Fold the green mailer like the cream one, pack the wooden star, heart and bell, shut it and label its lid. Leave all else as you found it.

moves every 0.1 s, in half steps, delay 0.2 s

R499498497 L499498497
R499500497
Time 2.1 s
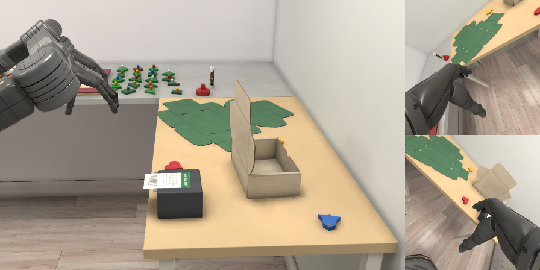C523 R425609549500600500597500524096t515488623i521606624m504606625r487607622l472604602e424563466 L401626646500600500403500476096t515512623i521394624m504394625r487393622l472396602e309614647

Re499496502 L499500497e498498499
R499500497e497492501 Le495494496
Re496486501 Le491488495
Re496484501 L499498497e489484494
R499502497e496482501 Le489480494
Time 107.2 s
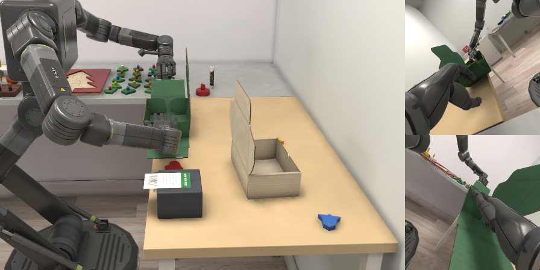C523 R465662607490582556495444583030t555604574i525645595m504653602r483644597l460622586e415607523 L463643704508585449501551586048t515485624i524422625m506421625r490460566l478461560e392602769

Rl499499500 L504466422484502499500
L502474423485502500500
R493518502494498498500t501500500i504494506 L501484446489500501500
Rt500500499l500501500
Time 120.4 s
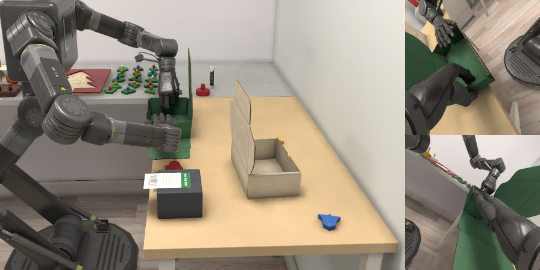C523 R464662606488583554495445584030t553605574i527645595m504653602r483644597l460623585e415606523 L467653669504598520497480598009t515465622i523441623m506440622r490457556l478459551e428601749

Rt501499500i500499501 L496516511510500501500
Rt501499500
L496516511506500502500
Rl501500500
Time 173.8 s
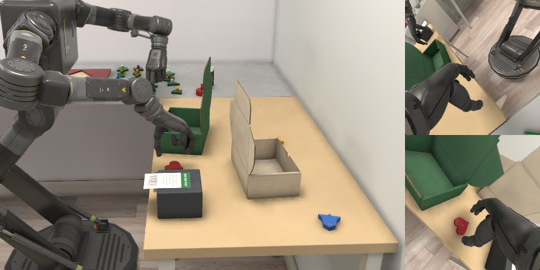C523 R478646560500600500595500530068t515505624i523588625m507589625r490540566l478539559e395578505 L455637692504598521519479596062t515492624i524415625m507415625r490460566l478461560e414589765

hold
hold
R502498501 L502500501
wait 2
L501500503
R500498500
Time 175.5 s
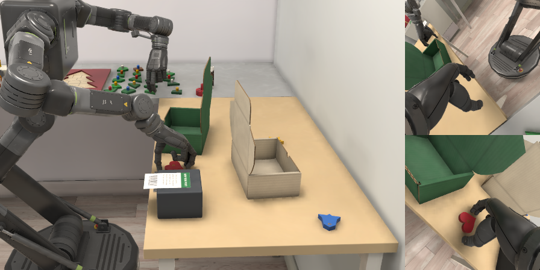C523 R478657559499600500596501528068t515505624i523588625m507588625r490540566l478539559e398581507 L456637692504598521519479596062t515492624i524415625m507415625r490460566l478461560e414589765

Rt500510500i500491500m500491500
Rt500513500i500488500m500488500
Rt500506500i500494500m500492500
Rt500504500m500498500r500500499
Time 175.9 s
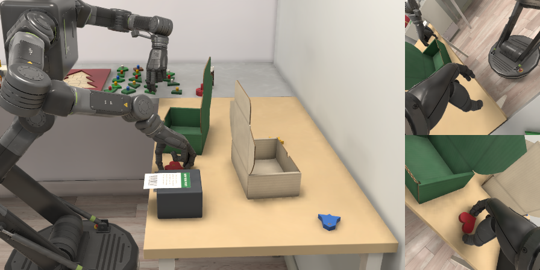C523 R478657559499600500596501528055t515512624i523581625m507583625r490540566l478539559e398581507 L456637693504598521519479596062t515492624i524415625m507415625r490460566l478461560e414589765

Rt501510499i500496500m499497499r500500497l501500498
Rt501517497i500493499m499494498
Rm500493498r500500497l501501497
Rt501517497i499490498m500490498r500500497
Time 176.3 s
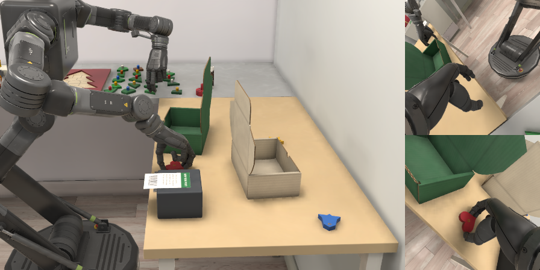C523 R478657559499600500596501528046t515517624i523578625m506579625r490540564l479539558e398581507 L456637693504598521519479596062t515492624i524415625m507415625r490460566l478461560e414589765

Rr500500497l500500498
Rt500516497i499490499r500500497l500500498
Rr500500497l500500498
hold
Rr500501498l500501498
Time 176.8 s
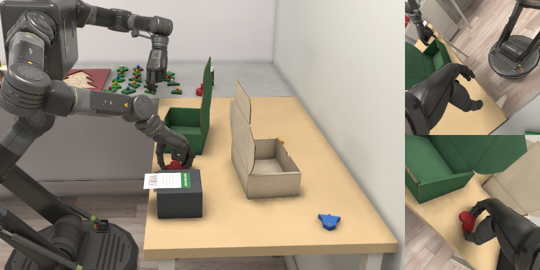C523 R478658559499600500596501528045t515517624i523577625m506578625r490540560l479540554e398581507 L456637692504598521519479596062t515492624i524415625m507415625r490460566l478461560e414589765

R499492502
R499478502
R500456500t501517497m500492498r499501499l500501499
R500432500
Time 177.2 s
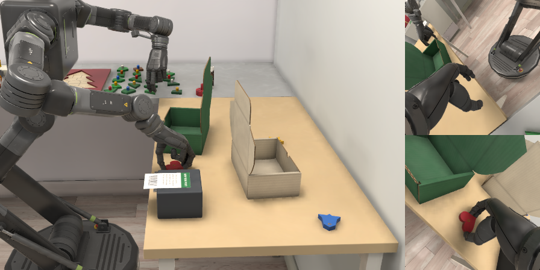C523 R478657559499600500596501528045t515517624i523577625m506578625r491541558l478541552e398581507 L456637692504598521519479596062t515492624i524415625m507415625r490460566l478461560e414589765

R499432502
R499458502r500501499l500500499
R497486501
hold
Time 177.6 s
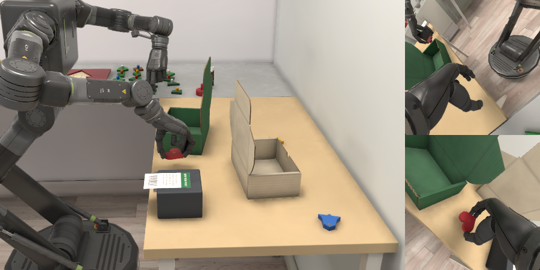C523 R478646559499600499596501528045t515517624i523577625m506578625r490542557l478542552e396578506 L456637692504598521519479596062t515492624i524415625m507415625r490460566l478461560e414589765

hold
R503478537502498501500
R506456571
R510446600500496500500
R511452602500494500500
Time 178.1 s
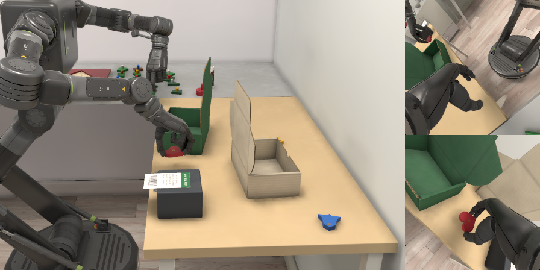C523 R478643563499600500596501529045t515517624i523577625m506578625r490542556l478542551e398579506 L456637692504598521519479596062t515492624i524415625m507415625r490460566l478461560e414589765

R511466609501494498500
R514480607501494496500
R515494610501494496500e584544552
R516500612501494498500e587542562
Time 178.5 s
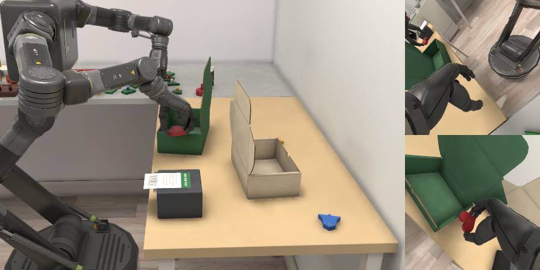C523 R480636582500600500595500532045t515517624i523577625m506578625r490542556l478542551e411586512 L456637693504598521519479596062t515492624i524415625m507415625r490460566l478461560e414589765

R517502611
R514502612500496500500
R513508611500496500500
R512518605500496500500 L498498499
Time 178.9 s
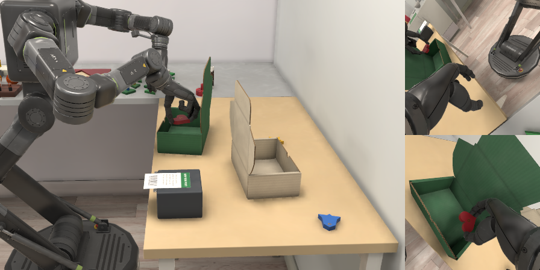C523 R484636603501600501594499535045t515517624i523577625m506578625r490542556l478542551e428595525 L456637693504598521519479596062t515492624i524415625m507415625r490460566l478461560e414589765

R511538590497498501500
R507556569499498502500
R503566543e511532539
R501566521
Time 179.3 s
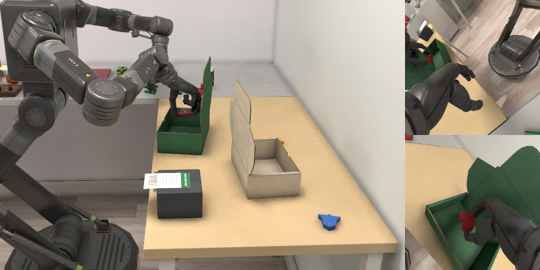C523 R486641622500600500593501537045t515517624i523577625m506578625r490542556l478542551e438602540 L456637693504598521519479596062t515492624i524415625m507415625r490460566l478461560e414589765

R500554506
R498544499
R498530499
R498522499
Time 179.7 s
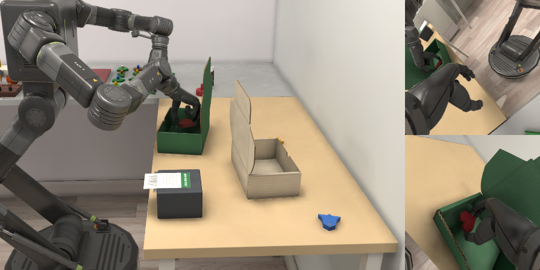C523 R487652627499600500593501537045t515517624i523577625m506578625r490542556l478542551e437606543 L456637693504598521519479596062t515492624i524415625m507415625r490460566l478461560e414589765

R498510499
hold
hold
hold
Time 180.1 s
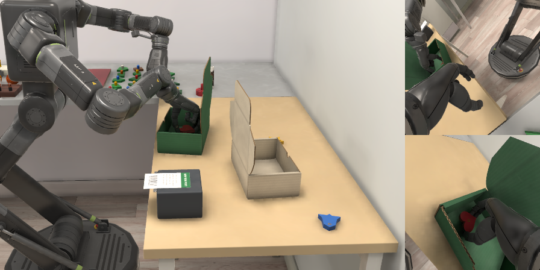C523 R487657627499600500593501537045t515517624i523577625m506578625r490542556l478542551e436608543 L456637693504598521519479596062t515492624i524415625m507415625r490460566l478461560e414589765

hold
hold
R497498497
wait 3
Rt500513498i499493499m500494499
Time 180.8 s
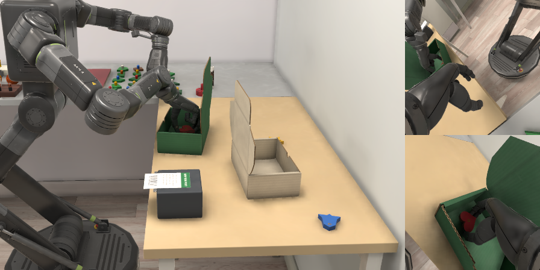C523 R486657627499600500593501537045t515517624i523577625m506578625r490542556l478542551e436608543 L456637693504598521519479596062t515492624i524415625m507415625r490460566l478461560e414589765

Rt500504500i500498500m500498500
Rt500499500i500501500m500501500
Rt500499500i500501500m500501500
Rt500499500i500502500m500502500
Rt500498500i500502500m500502500
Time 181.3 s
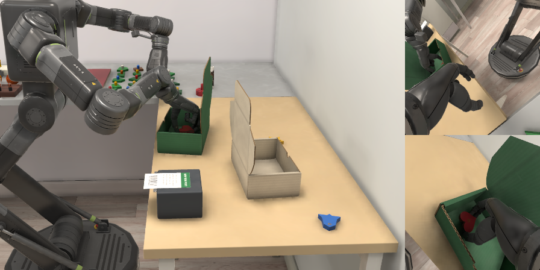C523 R486657627499600500593501537048t515515624i523578625m507579625r490542556l478542551e436608543 L456637693504598521519479596062t515492624i524415625m507415625r490460566l478461560e414589765

Rt500494500i500505500m500505500r500499501l500499501
Ri500505500r500497503
Rr500499506l501498505
Rt500499500r500499505l501499504
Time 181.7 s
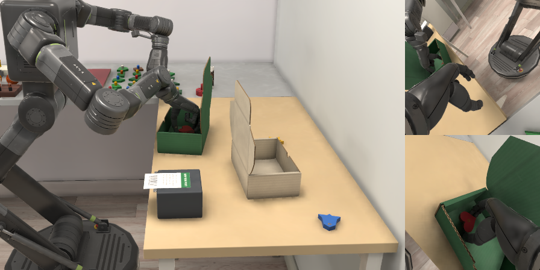C523 R486657627499600500593501537056t515511624i523582626m507583625r490542557l478541551e436608543 L456637693504598521519479596062t515492624i524415625m507415625r490460566l478461560e414589765

Rl501498504
Rr500500502l501499503
Rr500500502
Rr500500502l500500502
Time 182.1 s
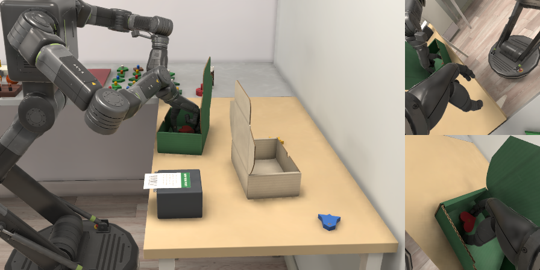C523 R486657627499600500593501537060t515509624i523584625m507584625r490540563l479538557e436608543 L456637693504598521519479596062t515492624i524415625m507415625r490460566l478461560e414589765

Rr500500502
Rr500500502l500500501
R499484497l500501501 L511498506498492499500t500503500i500497500m500496500
R499458497 L533498515497476497500
R499430497 L551498525497464497500i500497500
R498414499 L558496529497458497500
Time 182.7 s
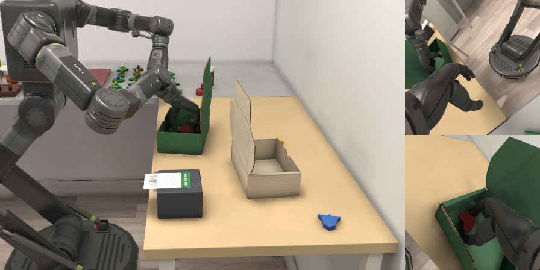C523 R486655626499600500593500537060t515509624i523584625m507584625r490540566l478539559e436608543 L457637693503598520516480597065t515493624i524413625m507413625r490460566l478461560e414589765

R495410496e523458495 L560496530495458496500
R491416495 L560496530496458494500e496492505
R481420488 L560498528496458494500e499492504
R468424481 L560496528497458495500
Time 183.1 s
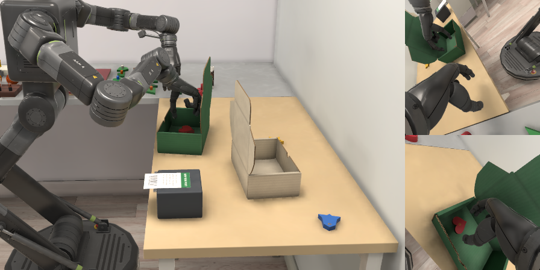C523 R486640626500600500593500537060t515509624i523584625m507584625r490540566l478539559e439603542 L468637699500598518489482598069t515495624i524411625m507411625r490460566l478461560e413588766

R467438479 L560496530497456497500
R477466486 L558496529495456496500
L558498529496458494500
L558498527496458494500
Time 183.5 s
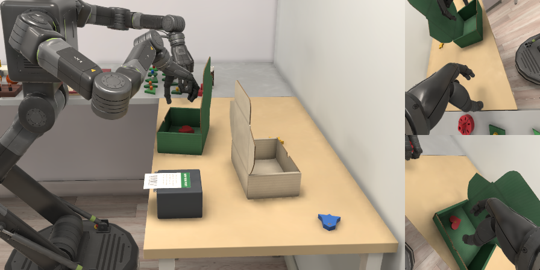C523 R481627623500600500593500537060t515509624i523584625m507584625r490540566l478539559e440596538 L481637705497599515458486590069t515495624i524411625m507411625r490460566l478461560e413587767

L560496528497458495500
L560496528497458495500
L560496530497458495500
L558496529496458494500
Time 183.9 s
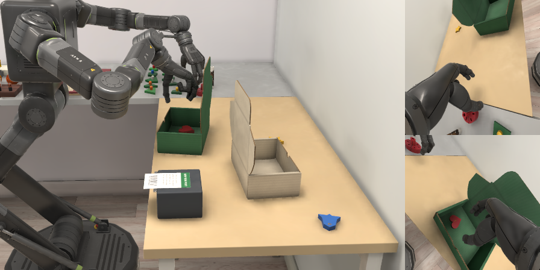C523 R481627623499600500593501537060t515509624i523584625m507584625r490540566l478539559e440596538 L491637710497599512438489577069t515495624i524411625m507411625r490460566l478461560e414588766

L558496529496458494500
L558496529496458494500
L558496529497458497500
L558496527497458497500
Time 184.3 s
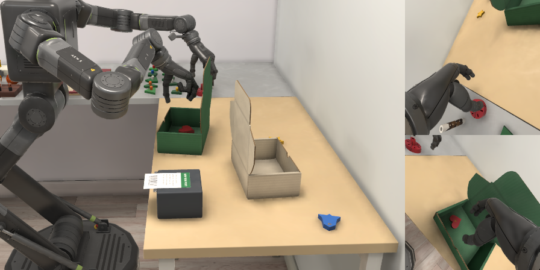C523 R481627623499600500593501537060t515509624i523584625m507584625r490540566l478539559e440596538 L504637717497600507417493555069t515495624i524411625m507411625r490460566l478461560e418589763

L560496528497458495500e528500479
L558496527497458495500e528498479
L558496529496458494500e528498478
L556498529496458494500
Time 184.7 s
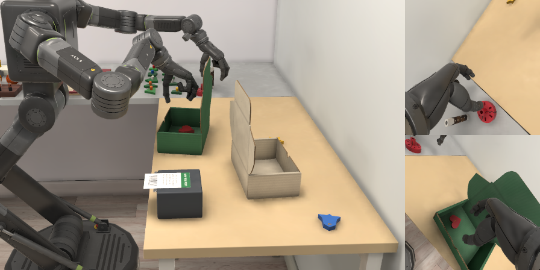C523 R481627623499600500593500537060t515509624i523584625m507584625r490540566l478539559e440595538 L516636722497600504405496530069t515495624i524411625m507411625r490460566l478461560e423589759

L558496529497458495500
L558498529497458495500
L545496523497466497500
L525496512499480497500
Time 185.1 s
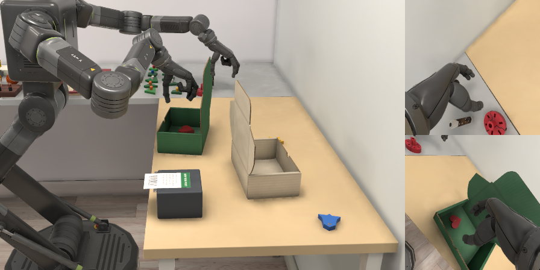C523 R481627623499600500593501537060t515509624i523584625m507584625r490540566l478539559e440595538 L526636727499600501400499506069t515495624i524411625m507411625r490460566l478461560e427590756

hold
hold
hold
hold
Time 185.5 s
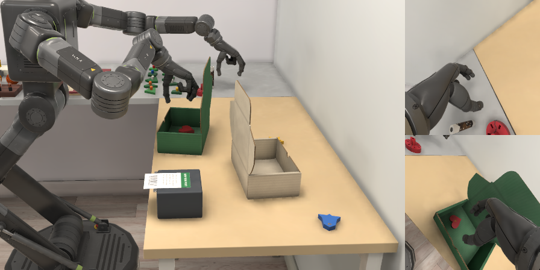C523 R481627623499600500593501537060t515509624i523584625m507584625r490540566l478539559e440595538 L531636729500600500400500494069t515495624i524411625m507411625r490460566l478461560e431590752

hold
L497498497
hold
L497496497
hold
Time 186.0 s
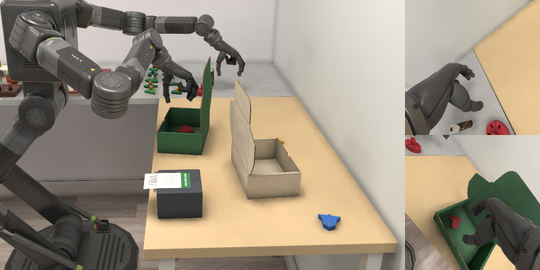C523 R481627623499600500593501537060t515509624i523584625m507584625r490540566l478539559e440595538 L530636729500600500400500494069t515495624i524411625m507411625r490460566l478461560e431590752

hold
B501499497
B502497487
B504493473
B506489458
R500498494500500500500 B509485446
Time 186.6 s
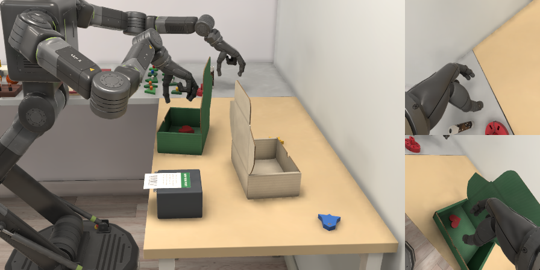C523 R481627622499600500593501536060t515509624i523584625m507584625r490540566l478539559e439595537 L532636727500600500400500495069t515495624i524411625m507411625r490460566l478461560e433590751

B510483436
B511481429
B511480423
B512479422
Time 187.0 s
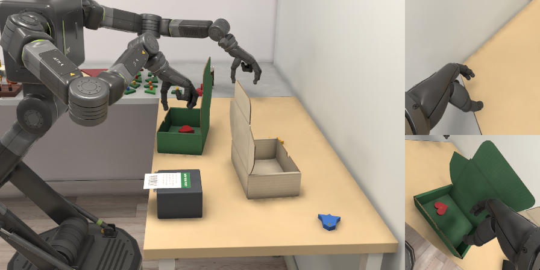C523 R480627600499600500598501522060t515509624i523584625m507584625r490540566l478539559e426595523 L546636697500600500400500510069t515495624i524411625m507411625r490460566l478461560e451590735

B511480424
B511481428
B510483435
B508485446
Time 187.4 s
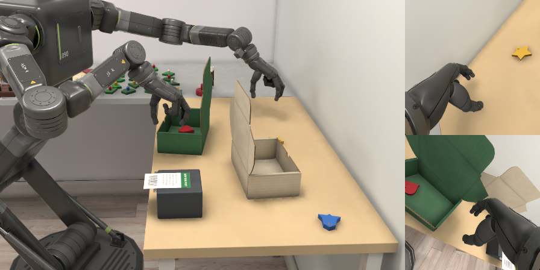C523 R474627569499600500600501500060t515509624i523584625m507584625r490540566l478539559e404595505 L559636649500600500405500531069t515495624i524411625m507411625r490460566l478461560e475590707

B506489458
B504493472
B503497487
hold
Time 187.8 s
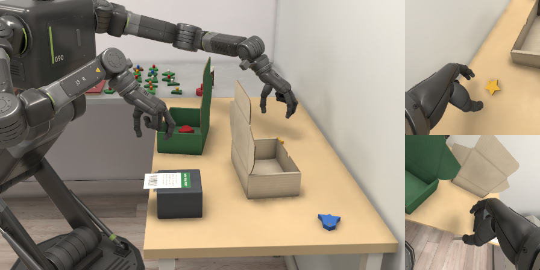C523 R464627547499600501599501484060t515509624i523584625m507584625r490540566l478539559e385595496 L561636612500600500411500546069t515495624i524411625m507411625r490460566l478461560e488590684

hold
hold
hold
hold
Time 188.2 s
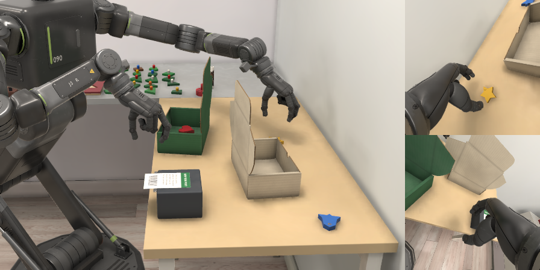C523 R463627544499600500598501482060t515509624i523584625m507584625r490540566l478539559e383595494 L561636608500600500412500548069t515495624i524411625m507411625r490460566l478461560e489590680

L496536499500496500500
L497574501500494500500
L496596501502494501500
L498580499500494500500
